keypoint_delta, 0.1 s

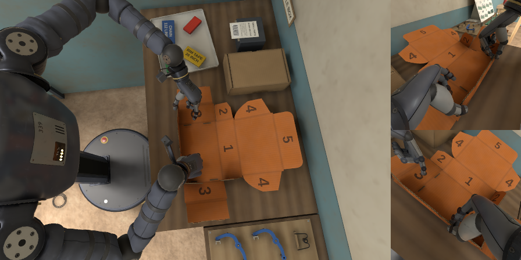R -37 840 84, -33 93 12, 91 29 29, 0, tips 17 28 124, 21 40 122, 6 41 122, -10 43 56, -22 42 51. L -36 841 269, -25 85 -47, -88 0 48, 47, tips 15 -4 125, 15 -89 126, 6 -43 74, -10 -40 65, -21 -40 59. Base. Camera 902, 0 97 23, 100 0 0

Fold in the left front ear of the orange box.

R499508502498498498498499498t502528490i497493496m499496498r500500500l501499501 L526500493495500503506500497t500504499i500495499m500500501r500500501l500500501 B500500500
